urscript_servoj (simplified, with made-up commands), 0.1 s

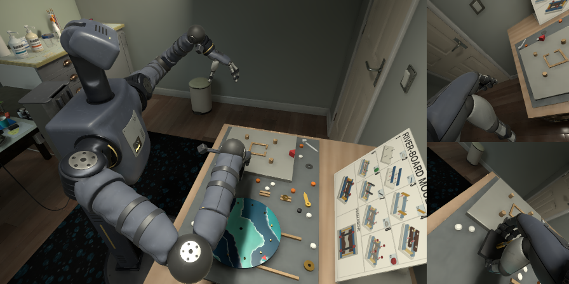R joints 75 34 -78 112 80 -60 -2, 460 3 75, 0 0 -100, 22 98 0, 53, tips 16 13 124, 21 82 126, 4 81 125, -13 81 121, -28 78 109. L joints 16 81 21 125 83 -95 32, 420 391 256, 0 0 -100, -100 0 0, 96, tips 15 12 123, 21 -106 124, 4 -106 125, -13 -107 122, -28 -104 102. Torso joints 666. Base. Camera 435 -627 742, -6 77 -64, 100 3 -5
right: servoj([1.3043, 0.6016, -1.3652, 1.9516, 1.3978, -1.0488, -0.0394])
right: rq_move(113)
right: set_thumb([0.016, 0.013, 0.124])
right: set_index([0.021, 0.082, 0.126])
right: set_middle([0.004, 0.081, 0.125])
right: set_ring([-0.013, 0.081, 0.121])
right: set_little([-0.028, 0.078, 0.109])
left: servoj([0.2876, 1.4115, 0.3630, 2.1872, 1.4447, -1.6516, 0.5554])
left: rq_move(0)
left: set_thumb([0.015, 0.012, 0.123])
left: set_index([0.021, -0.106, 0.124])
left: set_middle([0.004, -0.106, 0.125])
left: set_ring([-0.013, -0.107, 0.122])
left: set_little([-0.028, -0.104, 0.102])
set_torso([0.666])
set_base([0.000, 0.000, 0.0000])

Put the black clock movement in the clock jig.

right: servoj([1.3262, 0.5569, -1.3703, 1.9619, 1.2645, -1.0747, 0.2121])
right: rq_move(154)
right: set_thumb([0.015, 0.022, 0.123])
right: set_index([0.021, 0.077, 0.125])
right: set_middle([0.004, 0.078, 0.125])
right: set_ring([-0.013, 0.080, 0.121])
set_base([0.000, 0.000, -0.0001])
